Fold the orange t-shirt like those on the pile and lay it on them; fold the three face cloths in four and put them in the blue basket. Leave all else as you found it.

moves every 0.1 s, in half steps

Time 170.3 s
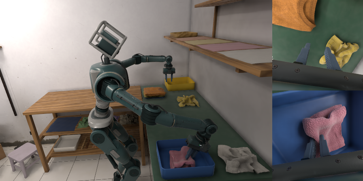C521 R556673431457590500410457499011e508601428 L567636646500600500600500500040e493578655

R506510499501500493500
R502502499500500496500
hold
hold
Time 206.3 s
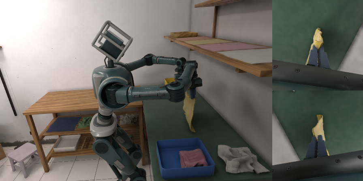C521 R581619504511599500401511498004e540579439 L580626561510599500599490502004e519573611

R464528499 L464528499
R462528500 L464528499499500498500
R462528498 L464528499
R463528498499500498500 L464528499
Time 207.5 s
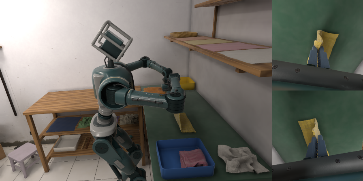C521 R556637504512599500401512498004e537588430 L555644560511599501599488502004e511579623

R460522499 L461522501
R460520499 L460520499
R460520499 L460520499
R460522499 L460522499
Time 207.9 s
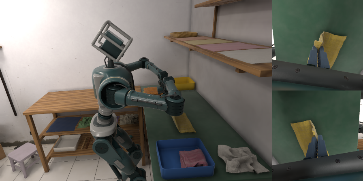C521 R547641504512599500401512498004e536591428 L546648560512599501599488502004e508582626

R460520499 L460522499
R467516500 L467516500e490502511
R478512500 L478512500e495500504
R488506499 L488506499e496500506
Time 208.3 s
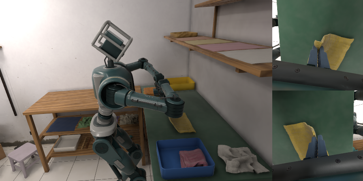C521 R540645503512599500401512498004e536593428 L539652560511599501599489502004e507583628

Le499502503
hold
L500500500499500498500
hold
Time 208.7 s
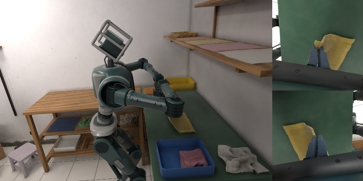C521 R540645503511599500401511498004e536593428 L539652560512599500599488502004e506583628

hold
hold
R513502500 L516502501501500502500
R526506499501500502500 L531504501500500504500
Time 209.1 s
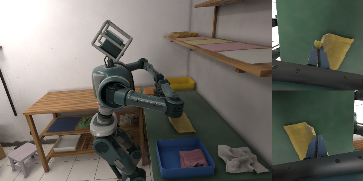C521 R542646503511599500401511498004e536593428 L541653560511599501599489502004e507583628

R531508496500500504500 L536506501
R531506496500502504500 L536506501499500503500
R531504496500502504500 L534504502500500504500
R532506498 L534504502500500504500
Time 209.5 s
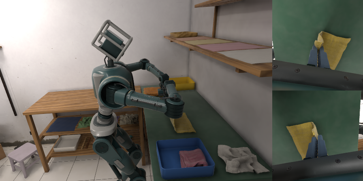C521 R549647503508600500400508499004e535594428 L548654560508600500600492501004e510584625

R532506498500500504500 L536504501500500504500
R530506497500502504500 L534506502500502504500
R530512497501502506495 L531512501501502506500
R530520499502500508500 L527516500500500509500e517502481
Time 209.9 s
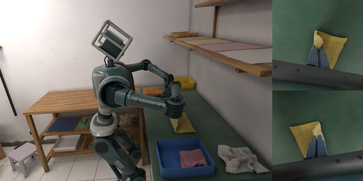C521 R556649502503600500400503500003e536594428 L556656560503600500600497500004e513585622

R532524498500500509500 L526518499500498509500
R531522496500500509500 L526518499500500509500
R530522497500500509500 L525518501501500511500
R530524497500500509500 L525518501501500511500
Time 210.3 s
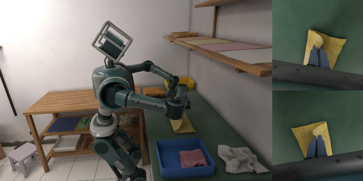C521 R562654502496600501400496500003e536597431 L561660560496600500600504500004e517587617

R530524497499500512500 L525520501501500511500
R531522496499500512500 L524520500500500509500
R530522497499500507500 L522518500499500507500
R525524497501500506500 L521518501499500507500
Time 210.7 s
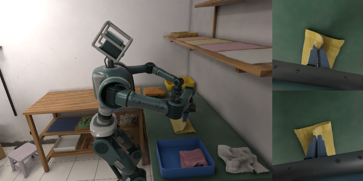C521 R569659501489599501401489500003e537599435 L566664560489599499599511500004e520590611

R523524498501500506500 L521518501501498506500
R525524497499500507500 L521518501501500506500
R525522497498500505500 L521520501501500506500
R525522497498500505500 L519520502501500506500
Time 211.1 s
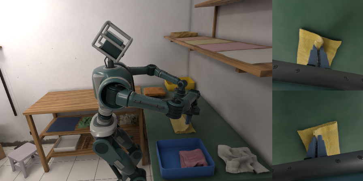C521 R574664501485599501401485500003e538602440 L571668560484599499599516501004e523593606

R525524497498500505500 L519518502501500506500
R525524497499500507500 L521518501502500508500
R525524497501500506500 L521518501502500508500
R525524497500500504500 L521518501501500506500
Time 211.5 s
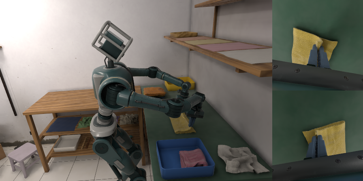C521 R580670501480598501402480500003e539604446 L575672560479598499598521500004e525597599

R525524497498500505500 L519520502501500506500
R523524498499500507500 L517520503501500506500
R523526498499500507500 L519520502501500506500
R523524498498500505500 L517518503501500506500
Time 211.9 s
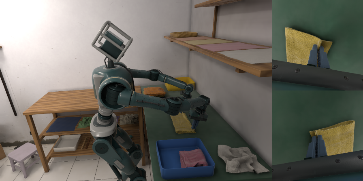C521 R585675501474597501403474500003e539606456 L579676560474597499597526500004e527601590

R514514498 L511510504
L504504503
hold
hold
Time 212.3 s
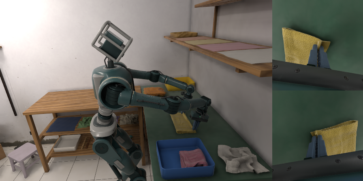C521 R586676501474597501403474500003e539606460 L580677560474596499596526500004e528602586

R502502495498500501500 L500500500503500501500
R504504494498500501510 L500500500504502503510
R504504494498500501500 L502500499503502501509
R503502496498500501516 L504502500500502500511
